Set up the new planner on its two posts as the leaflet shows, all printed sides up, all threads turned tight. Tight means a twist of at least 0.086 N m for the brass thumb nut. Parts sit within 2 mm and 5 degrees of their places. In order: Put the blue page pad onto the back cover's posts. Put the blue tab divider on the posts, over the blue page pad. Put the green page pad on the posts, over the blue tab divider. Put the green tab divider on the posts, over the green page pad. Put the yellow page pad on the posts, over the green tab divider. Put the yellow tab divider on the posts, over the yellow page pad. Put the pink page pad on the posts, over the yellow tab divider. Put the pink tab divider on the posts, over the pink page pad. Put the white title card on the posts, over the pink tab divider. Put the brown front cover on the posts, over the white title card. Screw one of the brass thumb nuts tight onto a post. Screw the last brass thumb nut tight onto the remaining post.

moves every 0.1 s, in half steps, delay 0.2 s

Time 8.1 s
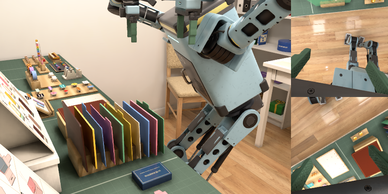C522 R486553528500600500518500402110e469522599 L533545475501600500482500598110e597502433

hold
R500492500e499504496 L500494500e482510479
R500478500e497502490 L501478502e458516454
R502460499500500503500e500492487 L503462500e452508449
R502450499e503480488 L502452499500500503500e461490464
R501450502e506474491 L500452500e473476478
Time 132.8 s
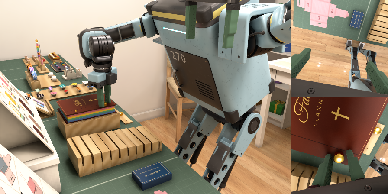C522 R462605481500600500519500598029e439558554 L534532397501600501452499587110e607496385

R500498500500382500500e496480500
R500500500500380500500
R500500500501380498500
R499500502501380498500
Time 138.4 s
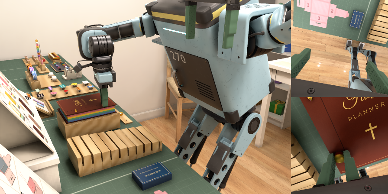C522 R462605481500600500489500599018e438557554 L534532397501600501452499587110e607497385

R500498500500606500500
R502498501500582500500
R500498500500552500511e501500498
R500498500500524500500
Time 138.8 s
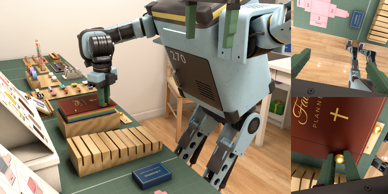C522 R462605481500600500565500576018e439561554 L534532397501600501452499587110e607497385

hold
R502502501
R500502500502486501500
R500500500502462501500
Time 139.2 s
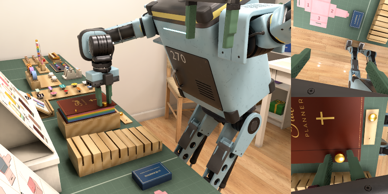C522 R462605481500600500576500564029e439560554 L534532397501600501452499587110e607497385

R500500500500434500500
R500500500498406499500
R500500500500388500500
R500500500500380500500
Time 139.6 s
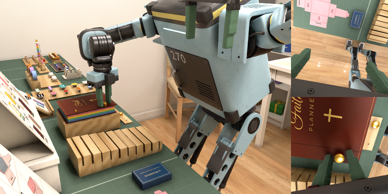C522 R462605481500600500549500587029e439559554 L534532397501600501452499587110e607497385

R500500500501380498500e496480500
R500498500501380498500
R500500500500380500500
R500500500500382500500
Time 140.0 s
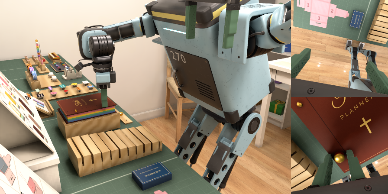C522 R462605481500600501454500589029e438555554 L534532397501600501452499587110e607497385

R500500500500382500500
R500500500500380500500
R500500500501380498500e497484501
R500500500501380498500
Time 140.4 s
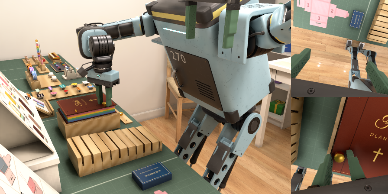C522 R462605481500600500405500532029e438553554 L534532397501600501452499587110e607497385

R500500500500382500500
R500500500500382500500
R500500500501380498500
R500500500501380498500e497486501
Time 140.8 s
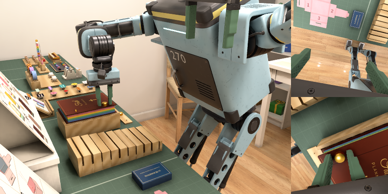C522 R462605481500600501415500447029e437550554 L534532397501600501452499587110e607497385

R500500500501382498500
R500500500500382500500
R500500500498380499500
R500500500501380498500
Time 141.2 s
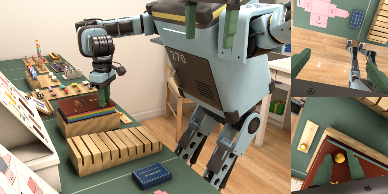C522 R462605481500600501487501401029e437548554 L534532397501600501452499587110e607497385

R500500500501380498500e499484497
R500500500500380500500
R500498500500382500500
R500500500500382500500
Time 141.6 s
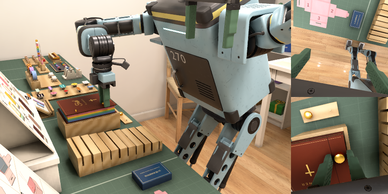C522 R462605481500600500576500435029e437546554 L534532397501600501452499587110e607497385

R500500500500394500500
R499500502500416500500
R500500500501448498500
R500500500500478500500
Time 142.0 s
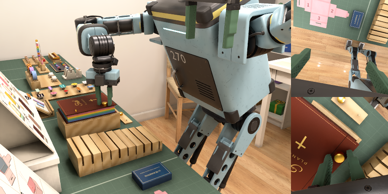C522 R462605481500600500600500506029e437545554 L534532397501600501452499587110e607497385

R500500500500494500500
hold
hold
R500500500500500500471
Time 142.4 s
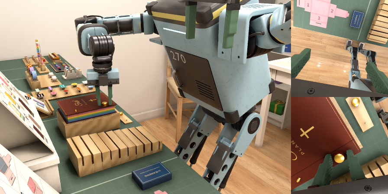C522 R462605481500600500599500516029e437545554 L534532397501600501452499587110e607497385

hold
hold
hold
R500500500500514500500
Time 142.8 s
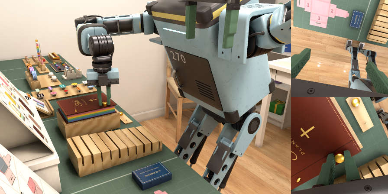C522 R462605481500600500599500516019e437545554 L534532397501600501452499587110e607497385

R500500500500538500500
R500500500500568500500
R500500500500596500500e501500498
R500500500502612501500
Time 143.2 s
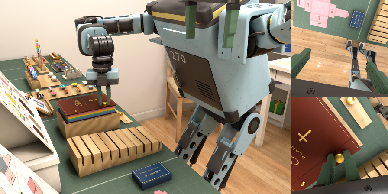C522 R462605481500600500598500480019e437546554 L534532397501600501452499587110e607497385

R500500500502618501500
R500500500499620502500
R500500500499620502500
R500500500499620502500
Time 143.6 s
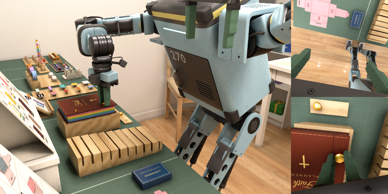C522 R462605481500600500558500418019e437547554 L534532397501600501452499587110e607497385

R500500500500620500500
R500500500500620500500e500504500
R500500500500620500500
R500500500500620500500
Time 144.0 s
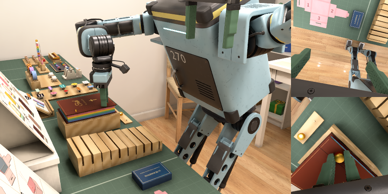C522 R462605481500600500463500407019e437549554 L534532397501600501452499587110e607497385

R499500502500620500500
R499500502500620500500
R500500500502620501500
R500500500502620501500e501504498
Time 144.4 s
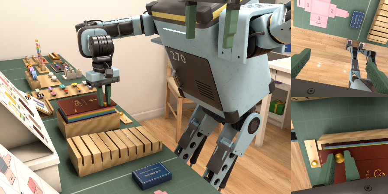C522 R462605481501600500409501459019e437551554 L534532397501600501452499587110e607497385

R500500500499620502500
R502500501499622502500
R502500501500622500500
R500500500500622500500
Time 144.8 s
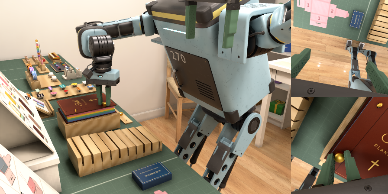C522 R462605481500600500410500544020e438553554 L534532397501600501452499587110e607497385

R500500500500622500500
R500500500500622500500
R498500499500622500500e501508498
R499500502502622501500
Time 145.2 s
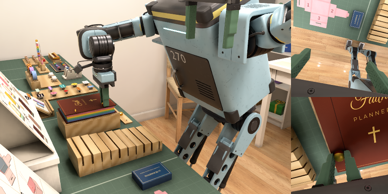C522 R462605481501600500488500599019e438557554 L534532397501600501452499587110e607497385

R499500502502622501500
R499500502500608500500
R501500503500584500500
R502500501502554501500
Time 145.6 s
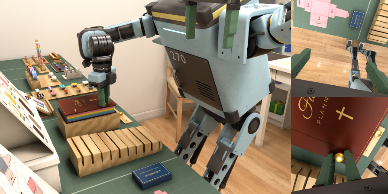C522 R462605481500600500559500581019e439559554 L534532397501600501452499587110e607497385

R502500501502526501500
hold
hold
R501500503500502500515
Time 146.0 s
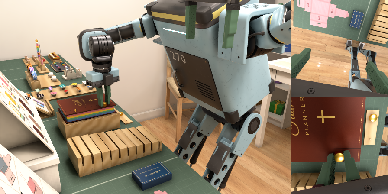C522 R462605481500600500576500565019e439560554 L534532397501600501452499587110e607497385

hold
R502500501
hold
hold
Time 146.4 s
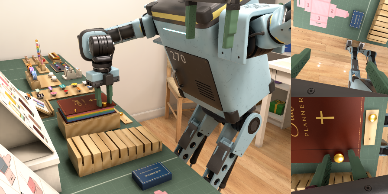C522 R462605481500600500577500564034e439560554 L534532397501600501452499587110e607497385

R500490500
R500478500500498500500
R500458500500494500500
R503446504500486500500e492452498
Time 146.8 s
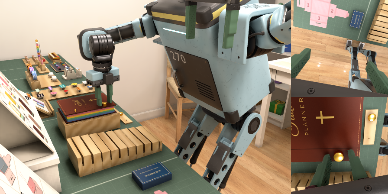C522 R462602481500600500576500565034e439559553 L534532397501600501452499587110e607497385

R505456507500468500500e490444506
R508476514500448500500e493464512
R513492523501434498500
R514496528501426498500
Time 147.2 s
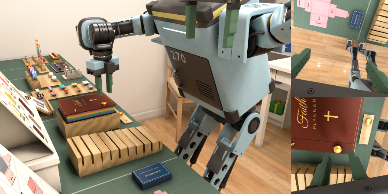C522 R463594483500600500560500580034e437550554 L534532397501600501452499587110e607497385

R515500531500422500500
R515500531500422500500
R515500531500422500500
R517500532501422503500
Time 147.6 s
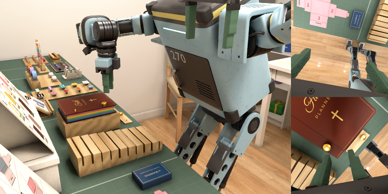C522 R467593490500600500500500600034e437550559 L534532397501600501452499587110e607497385

R517500532501422503500
R516500529501422503500e498492524
R516502529501422503500e498490524
R515500531501422503500
